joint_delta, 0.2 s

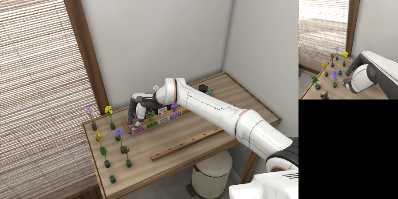R joints -16 -3 108 13 44 -5, 582 266 165, -8 46 -88, 100 8 -5, 4, tips 21 48 176, 23 84 178, 9 62 106, -14 57 93, -31 55 85. Torso joints 341. Base. Camera -80 356 918, 70 -19 -68, -33 -94 -8

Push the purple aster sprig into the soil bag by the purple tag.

R478511521520454520499t500500500i500500500m500500500r499500500l500500500 B500500500
